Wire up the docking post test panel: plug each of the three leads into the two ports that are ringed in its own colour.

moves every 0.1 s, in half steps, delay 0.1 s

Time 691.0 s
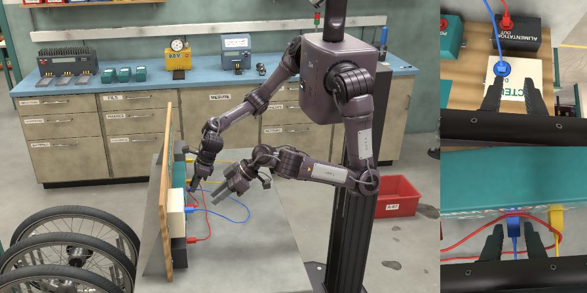C527 R465727596458591497492500600029e536665670 L489686520425566494507499400029e610679533

hold
R502498502498500500471
hold
hold
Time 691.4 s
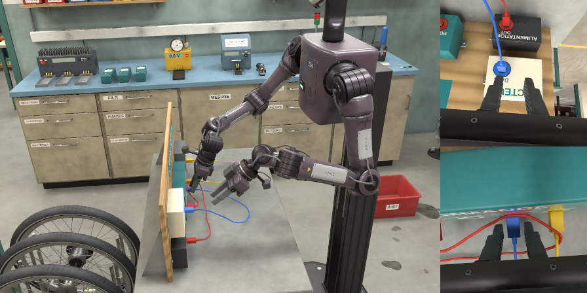C527 R465727597458591496492500600029e536665670 L489686520425566494507499400029e610679533

hold
hold
hold
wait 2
R510498502
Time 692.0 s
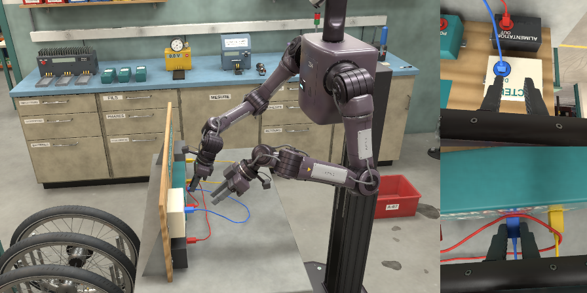C527 R465727597458591496492500600017e536665670 L489686520425566494507499400029e610679533

R516498502
R526498502
R536498504
R540498505
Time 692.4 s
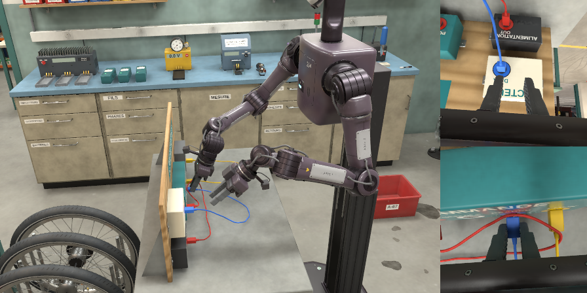C527 R467727597458590496492500600017e537666671 L488687519425566494507499400029e610679533

R524496504
hold
R498502500
hold
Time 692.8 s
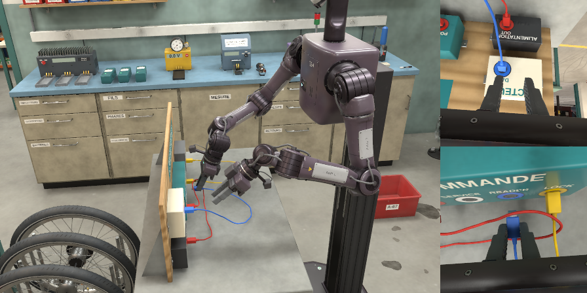C527 R471727597458591496492500600017e539667672 L489686520425566494507499400029e610679533

hold
hold
hold
R504498504
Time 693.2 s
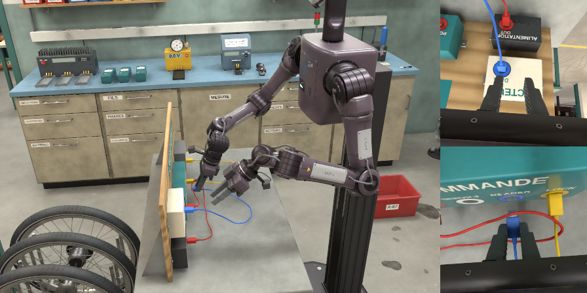C527 R471727597458591496492500600017e539667672 L489686520425566494507499400029e610679533

R504498504
hold
hold
hold
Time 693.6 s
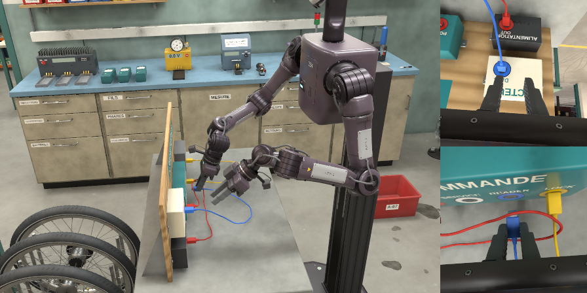C527 R471727597458591496492500600017e539667673 L489687520425566494507499400029e610679533

hold
R514502502
R526504502502500502500
R528500502
R524492504
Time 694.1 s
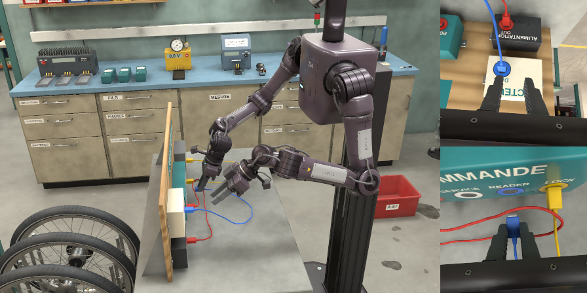C527 R474728597458591497492500600017e540668674 L489686520425566494507499400029e610679533

R516482502
R504474502
R488474500
R476478498
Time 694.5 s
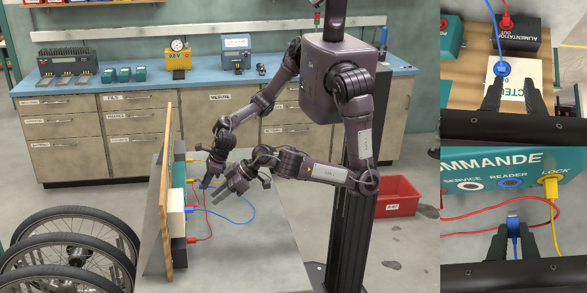C527 R477724598458590497492499600017e543670674 L489686520425566494507499400029e610679533

R470486498e478488486
R472496500
R480500502
R490500502
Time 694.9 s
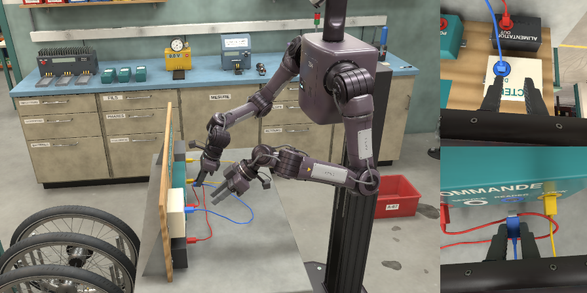C527 R471722597458591497492499600017e540668671 L489686519425566494508499400029e610679532

hold
hold
hold
hold
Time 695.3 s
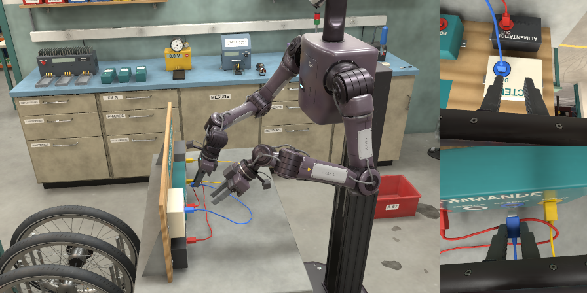C527 R469722597458591497492499600017e539667671 L489686520425566494507499400029e610679532

hold
hold
R500498500
R498500500
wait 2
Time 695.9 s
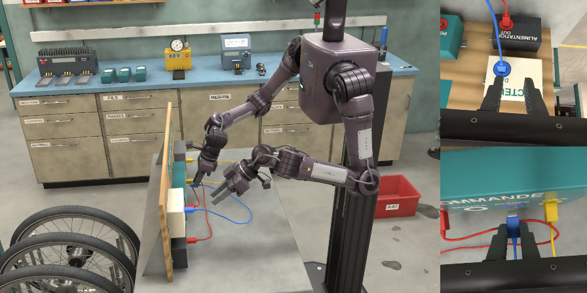C527 R469722597458591497492499600017e538667670 L489686520425566494507499400029e610679533

hold
R502506504498500500500
R502516506
R502520504
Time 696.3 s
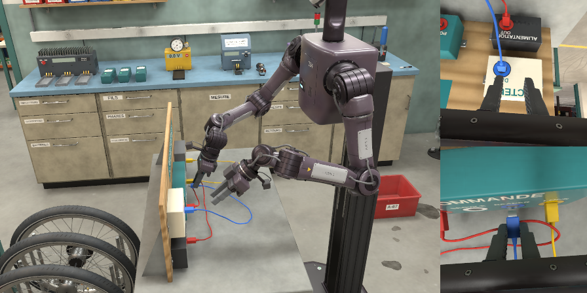C527 R469723597458591497492500600017e538667671 L489686519425566494507499400029e610679533

R502518502
R502512502
R502506500
R500500500
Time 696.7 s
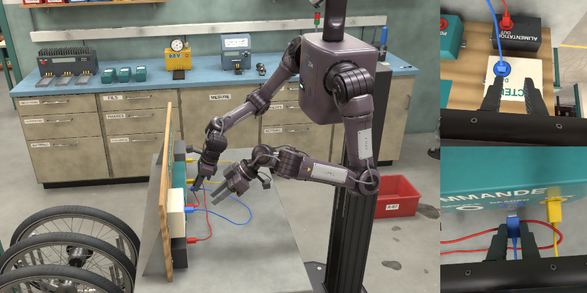C527 R469727597458591496492500600017e538666672 L489686520425566494507499400029e610679533

R500498502
R500498502
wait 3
R500498502
R494498500
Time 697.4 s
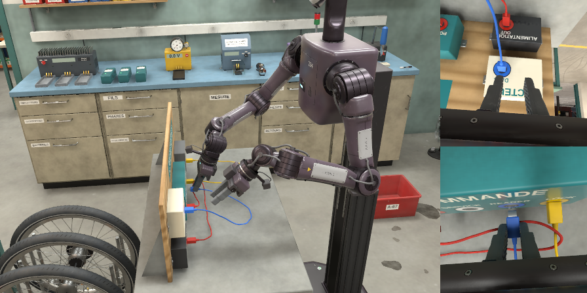C527 R468727597458591496492500600017e538666672 L489686520425566494507499400029e610679533

R488498498500502500500
R488498500
R488498502
R486498502
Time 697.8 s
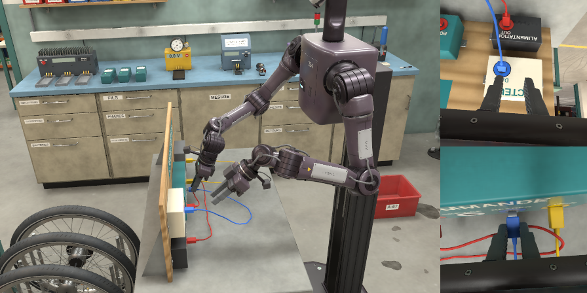C527 R466727597458591497493500600017e537666670 L489686520425566494507499400029e610679533

R484498502
R480498500
R478498500
R478498500
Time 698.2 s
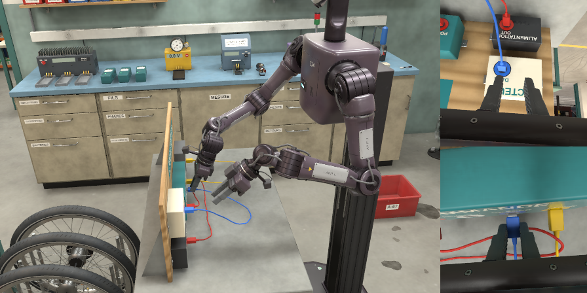C527 R466727597459591497492500600017e536665669 L490686520425566494507499400029e610679532

R476498500
hold
R476498500
hold
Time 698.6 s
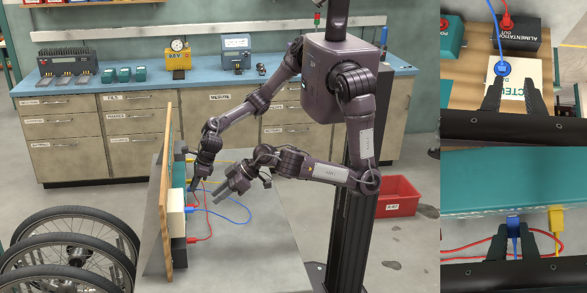C527 R465727597460591497492499600017e536665668 L490686520425566494507499400029e610679532

R474498500
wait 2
R474498500498500504500
R472498500498500502500
R470498500
hold
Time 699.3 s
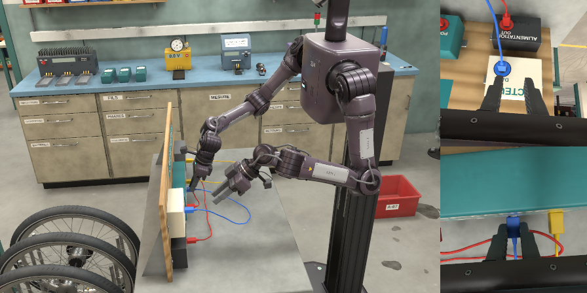C527 R464727597461592497492500600017e535665667 L490686520425566494507499400029e610679532

R474498500
hold
R472498500
hold
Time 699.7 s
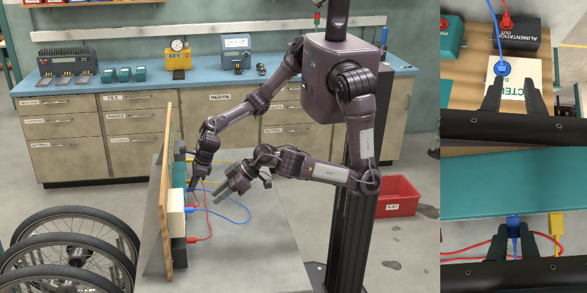C527 R464727597462592497492500600017e535665666 L490686520425566494507499400029e610679532

R470498500498502506500
hold
hold
hold
R480498502
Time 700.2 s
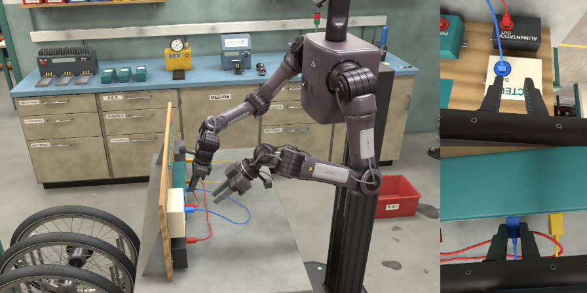C527 R464727597462593497492500600017e535665666 L490686520425566494507499400029e610679532

R488498502
R494498502
R496498502
R496498502
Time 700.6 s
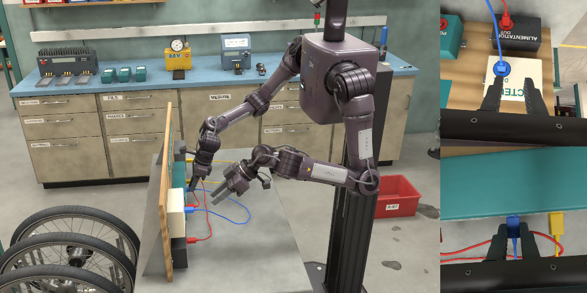C527 R464727597461592497492500600017e536666667 L489687519425566494507499400029e610679532

hold
hold
hold
R502498502500500500500
hold
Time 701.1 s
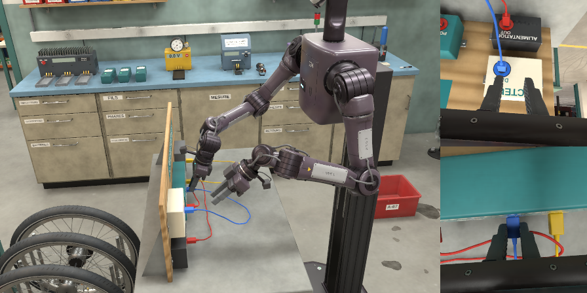C527 R464727597461592497492500600017e536666668 L489686520425566494507499400029e610679532

hold
hold
R502500502500500502512
hold
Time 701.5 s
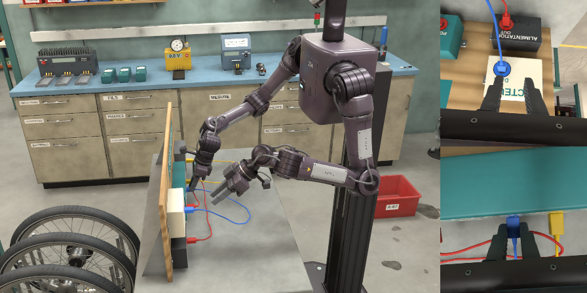C527 R464727597461592497492500600017e536666668 L489686520425566494507499400029e610679532

R502498502500500500500
hold
hold
hold
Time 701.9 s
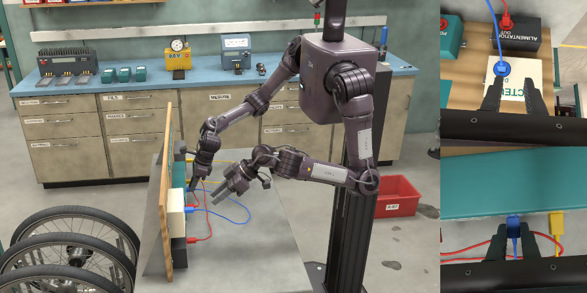C527 R464727597461592497492500600025e536666668 L489686520425566494507499400029e610679533

hold
R508480504500500502500
R516454504
R528436502498502502500
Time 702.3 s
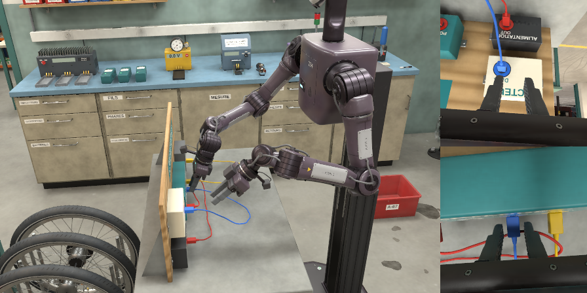C527 R465725597460592497492500600029e537666668 L489686519425566494507499400029e610679533

R540430503
R556448507500500500500
R572474507
R566484507
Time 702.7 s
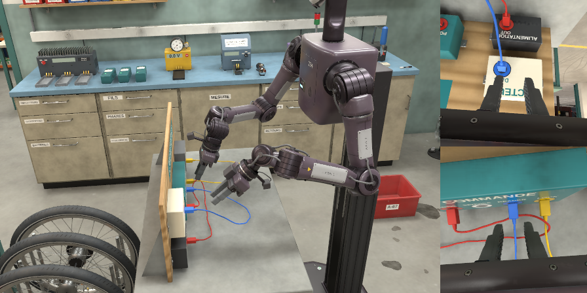C527 R473712597459591496492501600029e546672665 L489686520425566494507499400029e610679533

R548484505
R526488504
hold
hold
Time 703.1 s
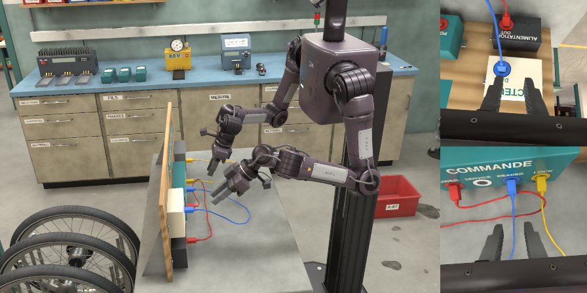C527 R484709598459591496492501600029e556677663 L489686520425566494507499400029e610679532

hold
hold
hold
hold
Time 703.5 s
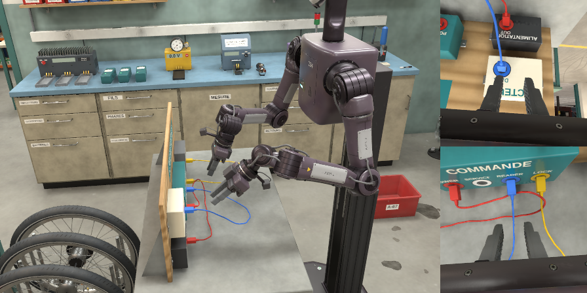C527 R484709598460591497492500600029e556677663 L489687519425566494507499400029e610679532

hold
hold
hold
hold
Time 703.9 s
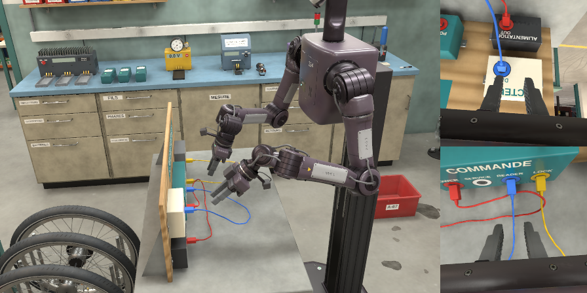C527 R484709598460591497492500600029e556677663 L489686519425566494507499400029e610679532

hold
hold
hold
hold
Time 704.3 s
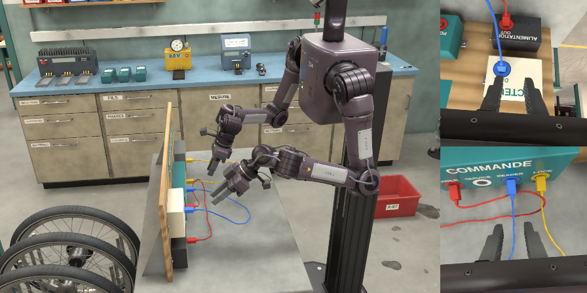C527 R484709598460591497492500600029e556677663 L489686519425566494507499400029e610679532

done
